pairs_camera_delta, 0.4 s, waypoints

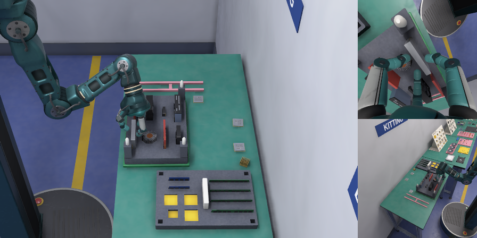R -153 31 1731, -7 70 71, -51 -63 58, 38, tips 0 -27 153, 24 14 152, -24 14 153. Base. Camera 1351, 1 -70 -71

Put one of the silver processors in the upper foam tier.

position x=+1 y=-56 z=-57 grip=+1 thumb thumb_x=+0 thumb_y=+0 thumb_z=+0 index index_x=+0 index_y=+0 index_z=+0 middle middle_x=+0 middle_y=+0 middle_z=+0
